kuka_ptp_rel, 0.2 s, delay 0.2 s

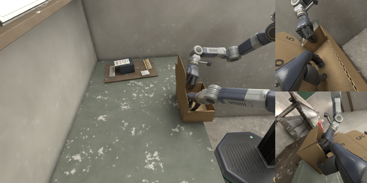R joints 51 44 -63 81 92 -68 -87, 541 -130 900, 38 32 -86, 0 94 35, 10, tips 16 39 122, 25 64 125, 8 64 125, -10 43 56, -22 42 51. L joints 25 89 -116 74 -56 28 120, 562 23 869, 24 -1 -97, -11 99 -4, 24, tips 15 -27 124, 24 -66 125, 6 -66 125, -10 -40 67, -22 -39 59. Torso joints 573. Base. Camera 793 697 1575, 7 -77 -64, -100 -2 -9

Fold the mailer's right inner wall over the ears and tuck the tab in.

R: PTP_REL {A1 0.61, A2 -0.55, A3 0.05, A4 -1.59, A5 3.59, A6 0.04, A7 -2.42}
R: GRIP(0.3)
L: GRIP(24.6)
L: SET_index({index_x -1.3, index_y -0.6, index_z 0.9})
